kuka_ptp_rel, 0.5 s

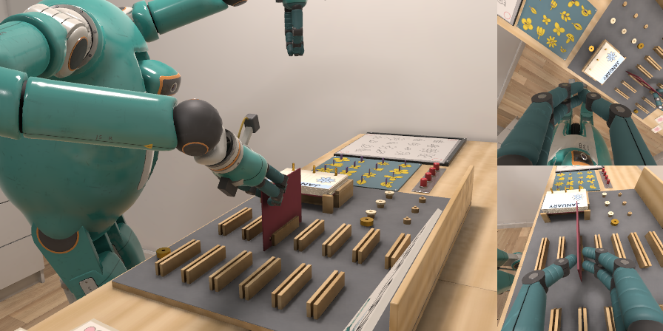R joints -19 80 12 111 126 -47 23, 365 -370 114, 43 66 -62, 83 -55 -1, 7, tips 0 -13 145, 12 11 147, -12 10 147. L joints 113 31 -66 74 -77 104 -21, 468 -18 336, 1 0 -100, -1 -100 0, 0, tips 0 5 145, 12 -3 146, -12 -3 146. Torso joints 479. Base. Camera 312 -1148 375, 3 96 -26, 100 -4 -5

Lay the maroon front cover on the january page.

R: PTP_REL {A1 0.03, A2 -0.03, A3 -0.05, A4 -0.02, A5 -0.02, A6 0.00, A7 -0.02}
R: GRIP(0.0)
R: SET_thumb({thumb_x 0.0, thumb_y 12.5, thumb_z -4.2})
R: SET_index({index_x 0.0, index_y -10.2, index_z -3.4})
R: SET_middle({middle_x 0.0, middle_y -10.3, middle_z -3.6})
